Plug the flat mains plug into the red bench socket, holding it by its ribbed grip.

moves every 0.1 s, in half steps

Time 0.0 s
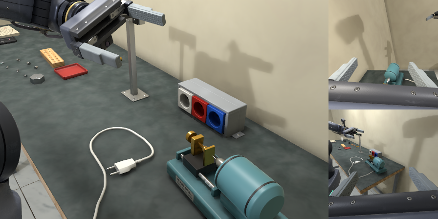C531 R525545240514512598598485488110e456490185 L492544380581508442443532424110e385512371

R498500499 L498500499500500500460
L500512500513498502460
L499532502531496506460
L498548503550494513500
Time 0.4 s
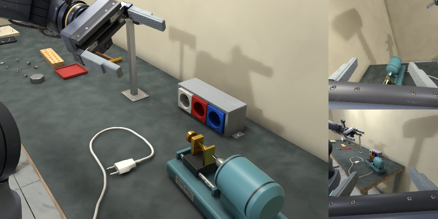C531 R525545240514512598598485488110e456490185 L492549380582519446443542429106e385511369

L498558506568496523500
L497560508577502530460
L494556508578508536460
L491552508574514541472
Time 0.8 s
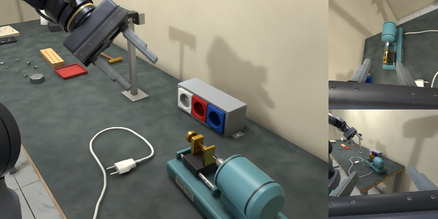C531 R525545240514512598598485488110e456490185 L491561382573558464432559457056e392496358

L488550509571522546500e567430450
L487548508566532549500e575442466
L486548509559542552500
L485548506546550549500
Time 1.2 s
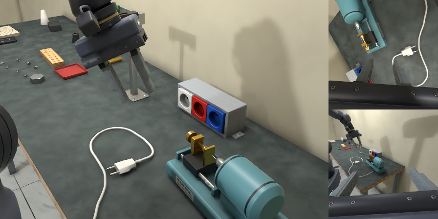C531 R525545240514512598598485488110e456490185 L489573384534594492407535510042e408482350

L486548505534558551500
L485550504521566548500
L486554502508574546500
L487556498493574540500
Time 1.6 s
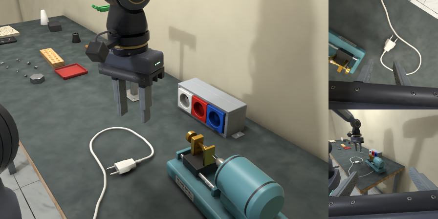C531 R525545240514512598598485488110e455490185 L486585384496600496420499560042e433477354

L488560496479572534500
L490560497476558525500
L494558498481538516500
L494542498487522508500
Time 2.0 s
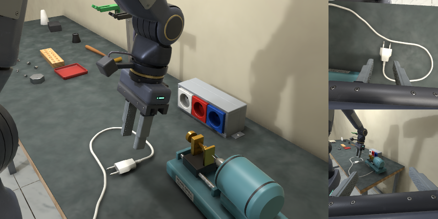C531 R525545240514512598598485488110e455490185 L484598384476596486448499586042e464480354

hold
L498500499
hold
hold
hold
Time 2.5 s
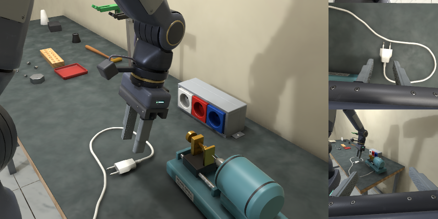C531 R525545240514512598598485488110e455490185 L484599384475596486450500587042e468481354

hold
L497498500
hold
L497498500
hold
L498498499
L497502500
L496516505500502500500
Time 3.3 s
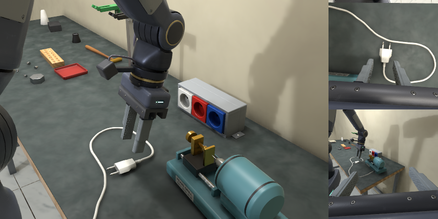C531 R525545240514512598598485488110e455490185 L484599384476596486450500587042e467481355

L494530508
L494540508500502500500
L496544502500504500500
L497538500
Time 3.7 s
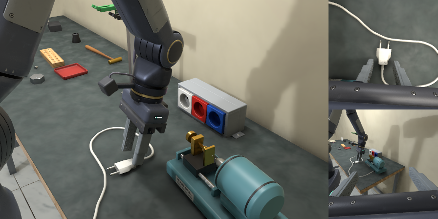C531 R525545240514512598598485488110e455490185 L483609385475596486452500588042e475486357

L497530500
L500520500
L500512500
L497508500
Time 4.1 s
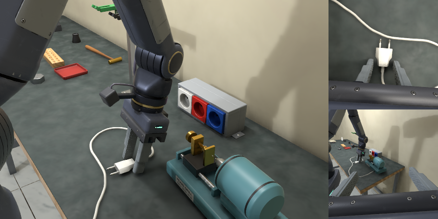C531 R525545240514512598598485488110e455489185 L484613385475596486452500588042e480489359

L498506499
L498506499
hold
hold
R499498502 L498504499500500500460
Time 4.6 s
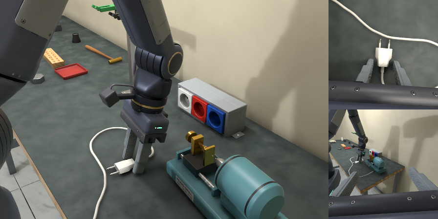C531 R525545240514512598598485488110e456490185 L483613385475596486452500588042e480489359

L498502499500500500460
L498502499500500500460
L498502499500500500468
hold
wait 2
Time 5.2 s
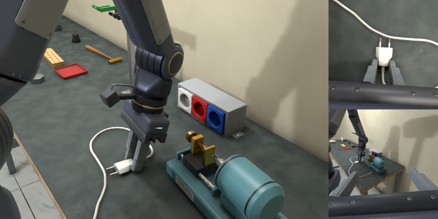C531 R525545240514512598598485488110e455490185 L484613385475596486452500588024e480489359

hold
L497480500504492498500
L499460504510480497500
L504450508520458493500
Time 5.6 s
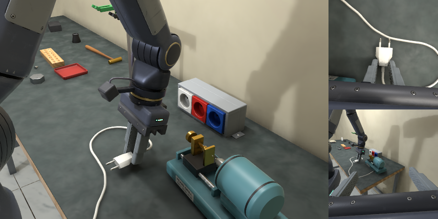C531 R525545240514512598598485488110e455490185 L484608386478597489443496582024e476486357

L509452514528436489500
L510458517529424484500
L513466520528422483500
L513470522524418481500
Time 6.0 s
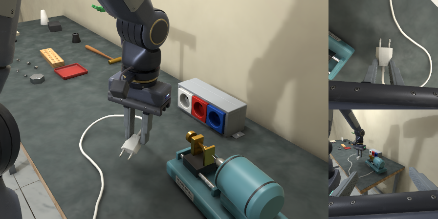C531 R525545240514512598598485488110e455490185 L487599390493600502407492535024e463479352

L515474524518418479500
L515478526514418478500
L517482528511416476500
L518488529506416475500
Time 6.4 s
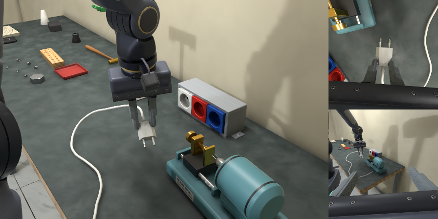C531 R525545240514512598598485488110e456490185 L491595396506599512404509473023e454477351

L518492529504418475500
L518496529501418476500
L518500529498416473500
L518504529492416474500
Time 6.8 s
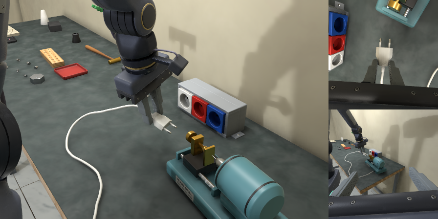C531 R525545240514512598598485488110e456490185 L495594402515597517442523422023e458477350

L518506529489418474500
L518510529488418476500
L520512527485420476500
L521514528481420478500
